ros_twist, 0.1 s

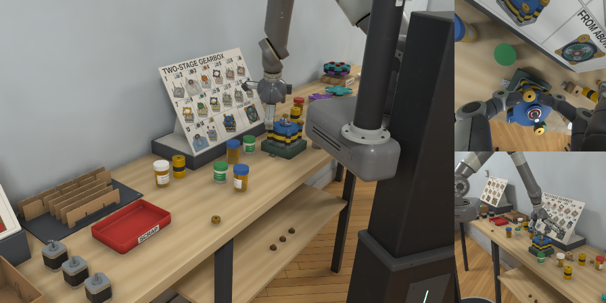R 566 61 110, 21 -12 -97, 84 -48 24, 25, tips 0 -25 158, 30 124 157, 0 23 160, -30 125 157. Base. Camera -662 644 647, 85 -29 -44, -32 -95 1

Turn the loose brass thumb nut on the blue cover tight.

twist: {linear: {x: 0.006, y: -0.002, z: -0.001}, angular: {x: -0.01, y: -0.04, z: 1.42}}
gripper: {position: 0.025}
thumb: {thumb_x: 0.000, thumb_y: 0.000, thumb_z: 0.000}
index: {index_x: 0.000, index_y: 0.000, index_z: 0.000}
middle: {middle_x: 0.000, middle_y: 0.000, middle_z: 0.000}
ring: {ring_x: 0.000, ring_y: 0.000, ring_z: 0.000}
cmd_vel: {linear: {x: 0.000, y: 0.000}, angular: {z: 0.00}}
